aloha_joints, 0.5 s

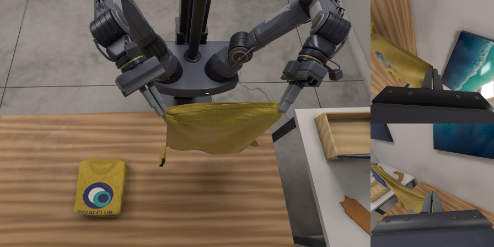R joints -29 -3 -13 80 7 50 147, 504 -162 1364, 74 50 -46, 58 -82 4, 3. L joints -107 -15 -71 80 -24 52 -82, 507 156 1363, 73 -50 -46, 53 0 85, 3. Torso joints 509. Base. Camera 750 -150 1892, -36 8 -93, 7 100 6
[-1.870, -0.266, -1.244, 1.395, -0.424, 0.914, -1.427, 0.02, -0.508, -0.057, -0.234, 1.399, 0.117, 0.879, 2.571, 0.03, 0.509, 0.000, 0.000, 0.000]

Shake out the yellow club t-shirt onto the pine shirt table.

[-1.800, -0.245, -1.113, 1.317, -0.432, 1.021, -1.396, 0.00, -0.523, -0.087, -0.181, 1.322, 0.039, 0.977, 2.664, 0.04, 0.509, 0.000, 0.000, -0.001]
